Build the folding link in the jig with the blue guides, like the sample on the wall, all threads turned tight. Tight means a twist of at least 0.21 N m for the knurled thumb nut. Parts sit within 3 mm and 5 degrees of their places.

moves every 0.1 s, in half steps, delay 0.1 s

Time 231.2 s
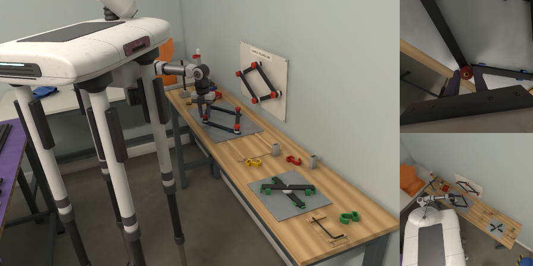C528 R491670617500600500584500445029e408610655

R500500500501616498500
R500500500501616498500
R500500500503618499500
R500500500501618498500
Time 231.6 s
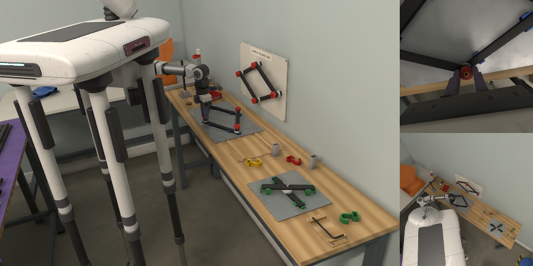C528 R491670617500600500514500401029e408609655

R500500500501616498500e498506499
R500500500503616499500
R500502500503616499500
R500502500503616499500
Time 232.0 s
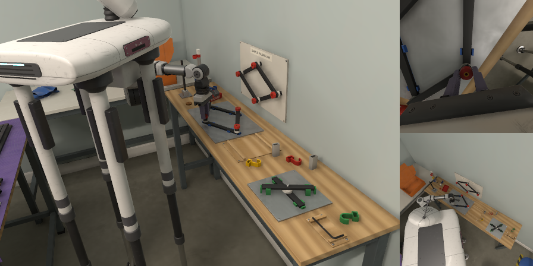C528 R491670617500600499434500425029e408609655

R500500500503616499500
R500500500503616499500
R500502500501618498500
R500502500501618498500e498504499
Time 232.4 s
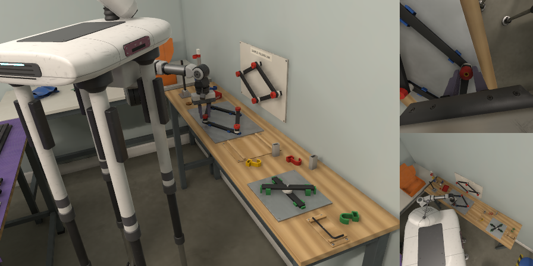C528 R491670617500600500400500500029e408608655

R500500500501610498500
R500500500501570498500
R500500500500528500500
hold
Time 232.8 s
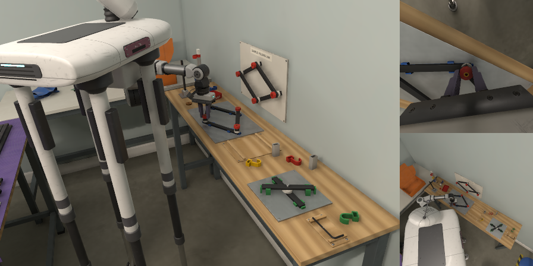C528 R491670617500600500418500557027e408609655

hold
R500500500500504500516
hold
hold
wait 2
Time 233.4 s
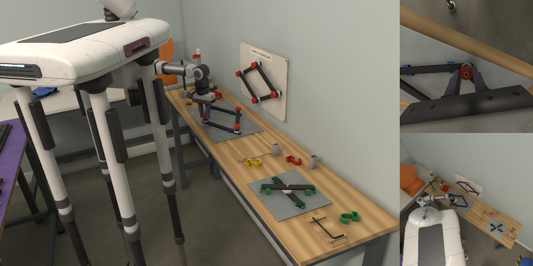C528 R491670617500600499419500558038e408609655

hold
R500498500
R498480508500496500500
R499460521500486500500
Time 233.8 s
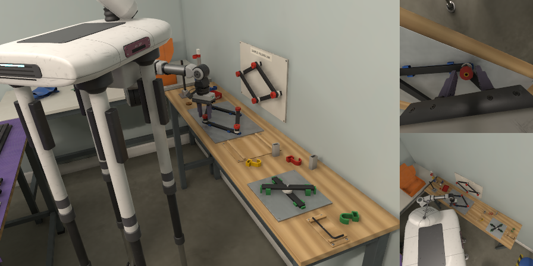C528 R491670617500600499419500559043e408608655

R496452549500462500500
R494458577500438500500
R491476598500420500500e463490489
R491492607500410500500
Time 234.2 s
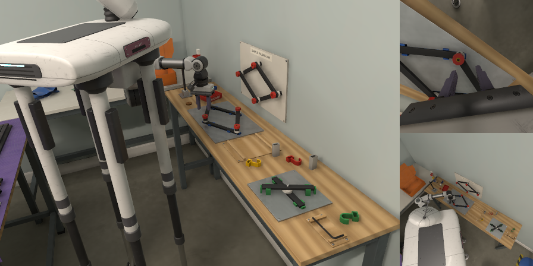C528 R490661629500600500404500528043e401603653

R491500611500408500500
R491500611500408500500
R491498611500408500500
R491498611500408500500
